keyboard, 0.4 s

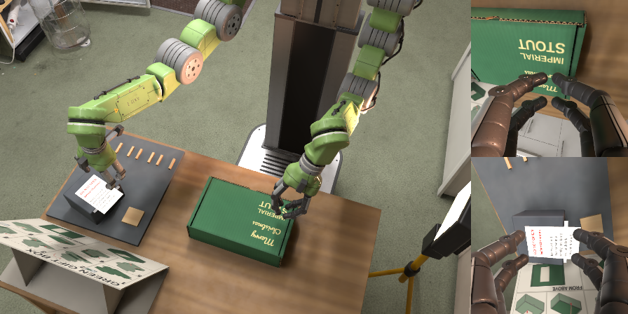R -364 984 616, -14 99 10, 80 17 -57, 60, tips 18 -38 147, 18 38 147, -18 38 146, -18 -38 146. L 121 1007 519, -35 90 -27, 90 24 -37, 4, tips 19 10 147, 18 -10 147, -18 -10 147, -18 11 147. Base. Camera 1910, 0 83 56, 100 1 0

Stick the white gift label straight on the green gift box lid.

R> a2 f3 s4 x1 L> a1 f3 s4 B 29 0 0.6
